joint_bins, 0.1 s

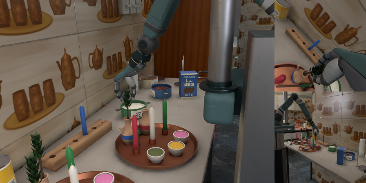R joints -76 34 117 -4 -9, 178 514 207, 8 -7 -99, 12 99 -6, 27, tips 15 25 125, 23 67 126, 6 65 125. Torso joints 872. Base. Camera -639 168 529, 89 33 -32, 33 -94 -5

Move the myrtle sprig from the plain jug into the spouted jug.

128 128 128 128 128 64 128 128 128 128 128 128 128 128 128 128 128 128 128
